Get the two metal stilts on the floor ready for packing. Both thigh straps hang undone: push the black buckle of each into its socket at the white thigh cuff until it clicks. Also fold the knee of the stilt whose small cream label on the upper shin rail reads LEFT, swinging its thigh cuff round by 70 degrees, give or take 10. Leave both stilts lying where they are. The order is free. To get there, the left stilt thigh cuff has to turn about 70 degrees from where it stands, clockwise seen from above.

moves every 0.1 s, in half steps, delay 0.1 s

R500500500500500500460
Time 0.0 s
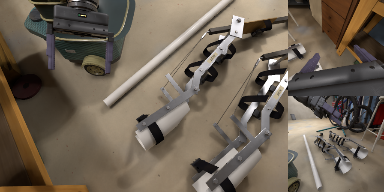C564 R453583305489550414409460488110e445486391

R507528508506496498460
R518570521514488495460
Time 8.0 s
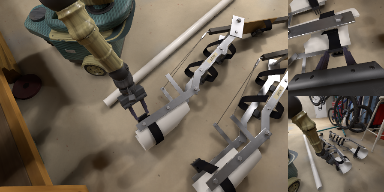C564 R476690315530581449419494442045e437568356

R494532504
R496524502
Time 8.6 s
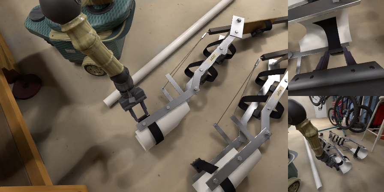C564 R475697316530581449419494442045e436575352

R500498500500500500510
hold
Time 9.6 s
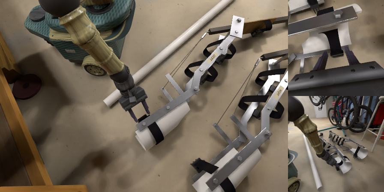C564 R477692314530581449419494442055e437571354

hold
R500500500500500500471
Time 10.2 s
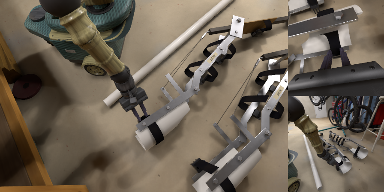C564 R477692313530581449419494442026e437571354

R500508502
R498514502
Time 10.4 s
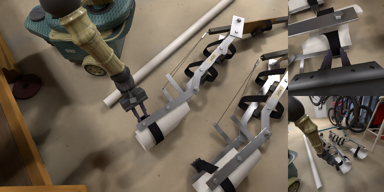C564 R477692313530581449419494442026e437571354

R490522507
R485532511e493526488
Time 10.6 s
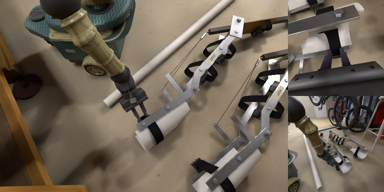C564 R477694313530581449419493442026e437572354

R483542515e493536484
R485544513e495536484
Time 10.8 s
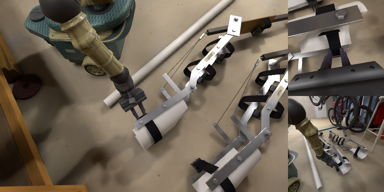C564 R475697315530581449419493442026e436574353

R492540507
R498538502
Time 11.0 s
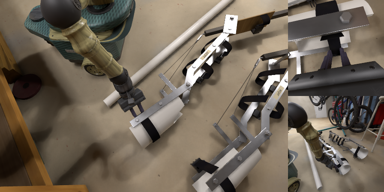C564 R474699316530580448419493442026e435577351

R498538504
hold
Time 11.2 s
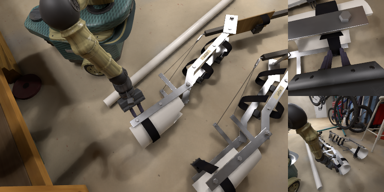C564 R473700316532579448419494442025e434578351

R498540504
hold
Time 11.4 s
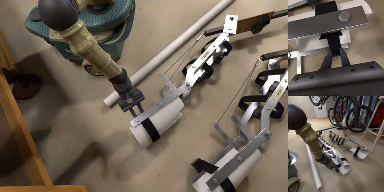C564 R473700316532579448419495441025e433579350

R498538504
R498526504
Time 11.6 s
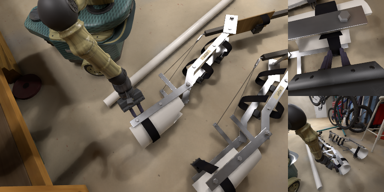C564 R473700316533579448419495441025e433579350

R500512502
R506498500
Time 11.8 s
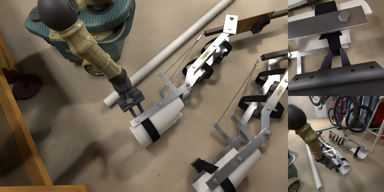C564 R473700316532580449419495442025e433579351

R512482495
R515474491
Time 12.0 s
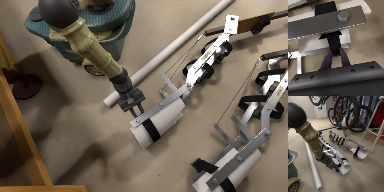C564 R474698315531580449419494442025e434577351

R517474489
R510482493
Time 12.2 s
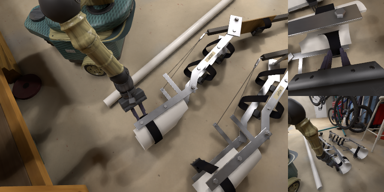C564 R476694314531580449419494442026e436574353

R502492500502500502532
R502492498500500500500
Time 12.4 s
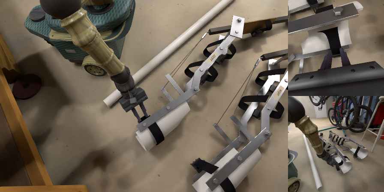C564 R477693313530581449419494442026e437572354

hold
hold
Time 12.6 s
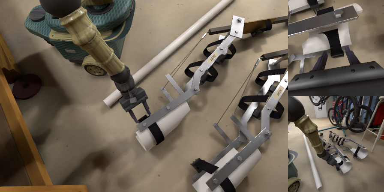C564 R477692313530581449419494442058e437571354

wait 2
R496508502513500509500
R492516507525502520500
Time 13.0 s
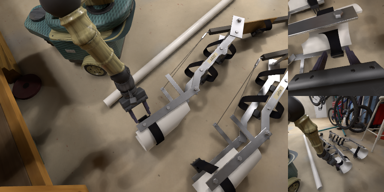C564 R477692313530581449419494442058e437571354

R492516507530502524500
R492514507527502520500
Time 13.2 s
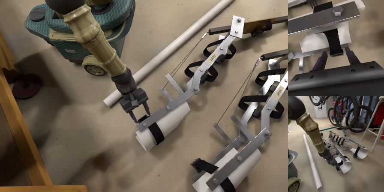C564 R476694314524587457419493442058e443569356

R496510504517502513500
R498506502
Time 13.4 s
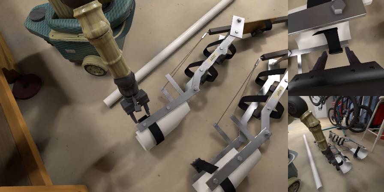C564 R475696314517593467419494442058e451569358

R498504502502500502500
hold
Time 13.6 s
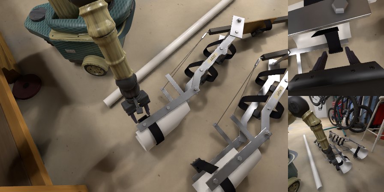C564 R475696315515594469419493442058e453569358

hold
R500500500500500500472
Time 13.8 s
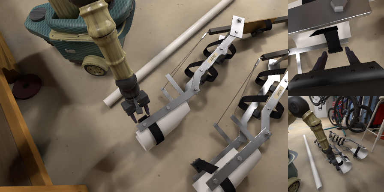C564 R475697315514594470419493442058e453569358

hold
hold
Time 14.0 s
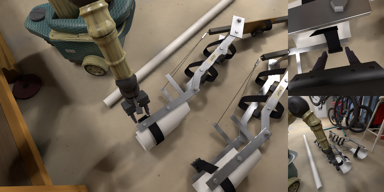C564 R475697315514594470419493442054e453569358

R500500498
hold
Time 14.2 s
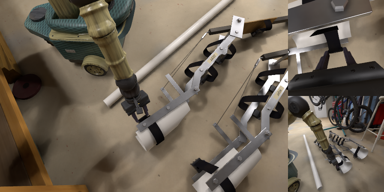C564 R475697315514594470419493442045e454569358

R502494498
R502490498
R502488498
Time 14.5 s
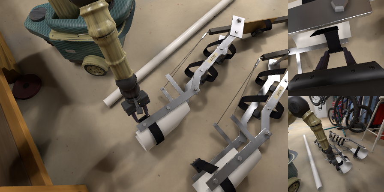C564 R475697315514594470419493442045e454569358

hold
hold
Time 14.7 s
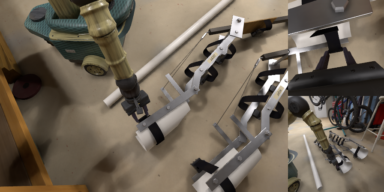C564 R475696315514594470419493442045e454569359

hold
R500496500498502498500
R496502504498504498500
R489498519496510500500
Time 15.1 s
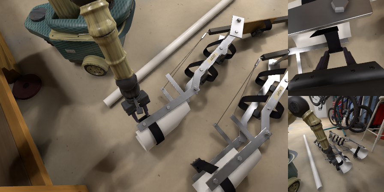C564 R475696315514594470419493442045e454569359

R483494537496518502500
R480490554496528502500
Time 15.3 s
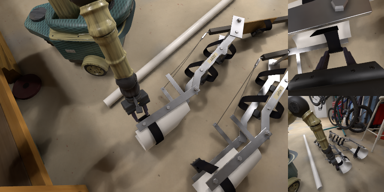C564 R474696317513594468417493444045e454568359

R481488566496532504500e524478522
R483488571496534504500
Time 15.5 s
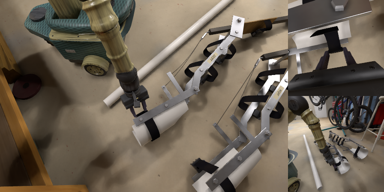C564 R472695322509593466413491452045e457566361

R487490573496534504500
R493490573494534504500e527488520
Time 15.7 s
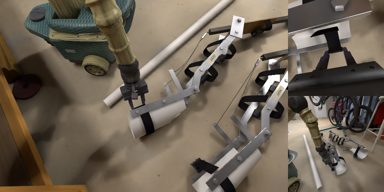C564 R471694330503593463408489464045e459563364

R497490572496534504500e525492516
R501492572496534502500e540494521
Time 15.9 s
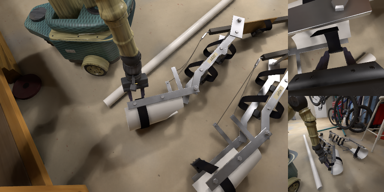C564 R470693338497592461404487476045e462562366

R507492574494534502500e542500521
R511494573494536504500e535504518
